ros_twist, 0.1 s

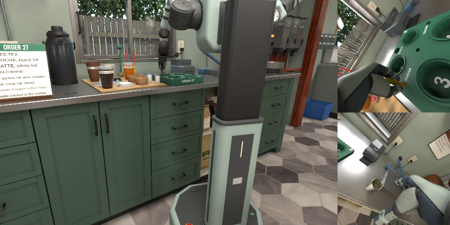R 470 -321 1234, 0 0 -100, 100 0 0, 81, tips 13 -10 103, 18 89 104, 3 90 105, -11 90 102. L 510 195 979, 4 2 -100, -99 10 -3, 10, tips 13 -29 105, 20 -52 106, 5 -51 106, -8 -36 47. Base. Camera -830 489 1131, 92 -23 -30, -24 -97 1

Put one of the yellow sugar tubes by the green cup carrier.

right_twist: {linear: {x: 0.000, y: 0.000, z: 0.000}, angular: {x: 0.00, y: 0.00, z: 0.00}}
right_gripper: {position: 0.081}
right_thumb: {thumb_x: 0.000, thumb_y: 0.000, thumb_z: 0.000}
right_index: {index_x: 0.000, index_y: 0.000, index_z: 0.000}
right_middle: {middle_x: 0.000, middle_y: 0.000, middle_z: 0.000}
right_ring: {ring_x: 0.000, ring_y: 0.000, ring_z: 0.000}
left_twist: {linear: {x: 0.000, y: 0.000, z: 0.000}, angular: {x: 0.00, y: 0.00, z: 0.00}}
left_gripper: {position: 0.028}
left_thumb: {thumb_x: 0.000, thumb_y: 0.018, thumb_z: -0.004}
left_index: {index_x: 0.001, index_y: -0.012, index_z: 0.000}
left_middle: {middle_x: 0.000, middle_y: -0.013, middle_z: 0.000}
left_ring: {ring_x: 0.000, ring_y: 0.006, ring_z: 0.021}
cmd_vel: {linear: {x: 0.000, y: 0.000}, angular: {z: 0.00}}
